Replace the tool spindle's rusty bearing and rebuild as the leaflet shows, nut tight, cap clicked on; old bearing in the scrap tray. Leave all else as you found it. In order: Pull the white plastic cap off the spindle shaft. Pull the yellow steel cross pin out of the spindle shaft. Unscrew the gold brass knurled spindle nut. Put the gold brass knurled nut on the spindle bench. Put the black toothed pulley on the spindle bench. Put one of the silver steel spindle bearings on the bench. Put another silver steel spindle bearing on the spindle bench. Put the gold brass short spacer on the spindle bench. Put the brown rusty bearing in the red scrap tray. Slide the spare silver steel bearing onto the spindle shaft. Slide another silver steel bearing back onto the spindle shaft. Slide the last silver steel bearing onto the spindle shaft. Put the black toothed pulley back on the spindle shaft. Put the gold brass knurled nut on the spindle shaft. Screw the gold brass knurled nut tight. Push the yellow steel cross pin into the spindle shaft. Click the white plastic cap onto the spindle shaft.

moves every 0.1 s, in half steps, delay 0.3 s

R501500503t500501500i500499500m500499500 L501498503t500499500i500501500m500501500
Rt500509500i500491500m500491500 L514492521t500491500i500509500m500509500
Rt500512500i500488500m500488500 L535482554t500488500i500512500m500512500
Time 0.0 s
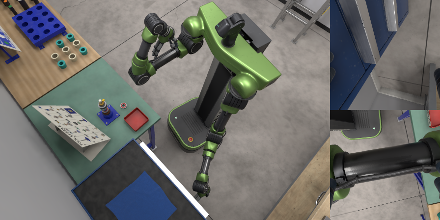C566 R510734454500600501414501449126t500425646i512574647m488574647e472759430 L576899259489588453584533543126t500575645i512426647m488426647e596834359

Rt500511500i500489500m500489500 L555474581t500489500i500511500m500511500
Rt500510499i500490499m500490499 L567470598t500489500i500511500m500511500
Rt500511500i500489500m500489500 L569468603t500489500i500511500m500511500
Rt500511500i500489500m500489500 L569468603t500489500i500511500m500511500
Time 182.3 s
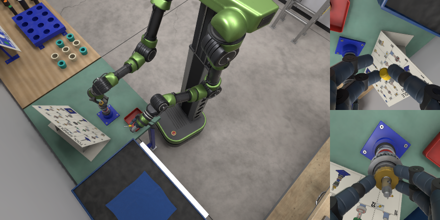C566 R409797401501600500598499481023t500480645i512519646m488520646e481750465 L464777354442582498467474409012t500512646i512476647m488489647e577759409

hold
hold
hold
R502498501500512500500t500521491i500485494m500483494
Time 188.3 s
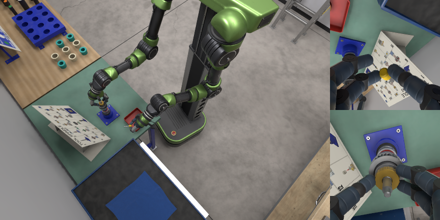C566 R409797401499600500582500557025t500480646i512522646m488522647e483753472 L464777354442582498467474409012t500512646i512476647m488489647e577759409

R504498501500516500500
R503498503500526500500m500471487
R503498503500534500500
R504498501500536500500
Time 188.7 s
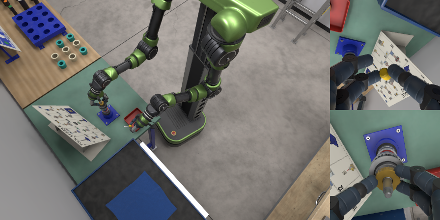C566 R409798400500600500583500556021t500482644i512520646m488520646e483753472 L464777354443582498467474409012t500512646i512476647m488489647e577759409

R504498501500538500500
R504496501497538501500
R504496501497538501500
R504498501499538502500
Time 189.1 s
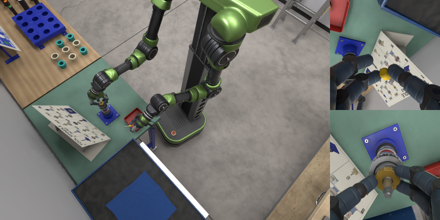C566 R409798401500600501591500543021t500482644i512520646m488520646e483753471 L464777354443582498467474409012t500512646i512476647m488489647e577759409

R504498501500540500500
R504498501500534500500
hold
hold
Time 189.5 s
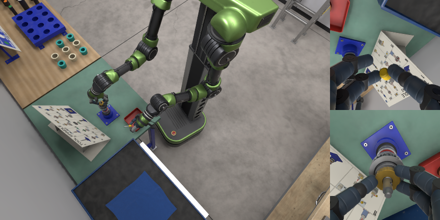C566 R409798401500600500597500523021t500482644i512520646m488520646e483752469 L464777354443582498467474409012t500512646i512476647m488489647e577759409

hold
hold
hold
R504496501500514500500
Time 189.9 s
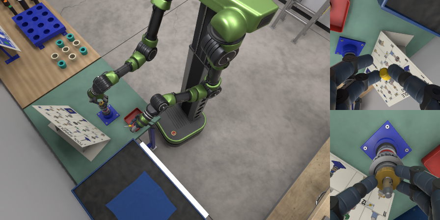C566 R409798401500600500600500510021t500482644i512520646m488520646e482752468 L464777354443582498467474409012t500512646i512476647m488489647e577759409

R504496501500526500500
R504498501499534502500
R504498501499538502500
R504496499499538502500
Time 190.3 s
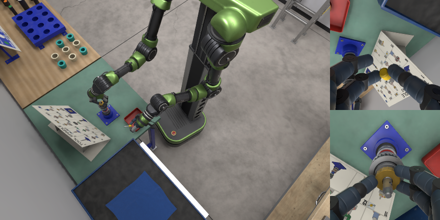C566 R409798401500600500600500506021t500482644i512520646m488520646e482752467 L464777354443582498467474409012t500512646i512476647m488489647e577759409

R504496499500538500500
R504498499500538500500
R504496499500540500500
R504496499500540500500
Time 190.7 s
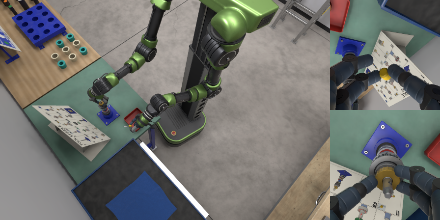C566 R409798401500600500599500487021t500482644i512520646m488520646e481751465 L464777354442582498467474409012t500512646i512476647m488489647e577759409

R504496499500538500500
R504496499500528500500
hold
hold
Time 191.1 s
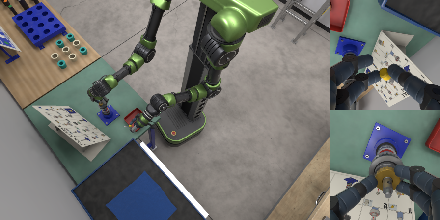C566 R409798401500600500594500467021t500482644i512520646m488520646e480749462 L464777354443582498467474409012t500512646i512476647m488489647e577759409

hold
hold
R504496499499514502500
R504496499499526502500
